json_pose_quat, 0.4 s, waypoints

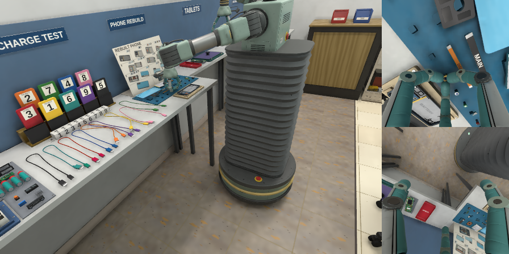R 380 -246 1081, 0 0 -100, 0 100 0, 142, tips 0 -82 147, 71 41 147, -71 41 147. L 492 266 813, 0 0 -100, 100 0 0, 8, tips 0 12 132, 11 -6 133, -10 -6 133. Base. Camera -298 1200 1310, 49 -68 -54, -84 -54 -8
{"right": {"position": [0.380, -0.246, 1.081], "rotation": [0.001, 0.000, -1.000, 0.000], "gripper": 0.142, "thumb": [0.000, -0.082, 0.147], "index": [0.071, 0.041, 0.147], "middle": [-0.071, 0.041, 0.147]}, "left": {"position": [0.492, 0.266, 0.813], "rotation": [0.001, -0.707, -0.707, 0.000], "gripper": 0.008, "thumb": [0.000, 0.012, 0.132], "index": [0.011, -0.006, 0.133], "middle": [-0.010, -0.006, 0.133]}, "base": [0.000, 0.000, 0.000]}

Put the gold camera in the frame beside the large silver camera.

{"right": {"position": [0.380, -0.246, 1.082]}, "left": {"position": [0.492, 0.266, 0.817], "gripper": 0.000, "thumb": [0.000, 0.009, 0.130], "index": [0.007, -0.004, 0.130], "middle": [-0.006, -0.004, 0.130]}, "base": [0.000, 0.000, -0.001]}
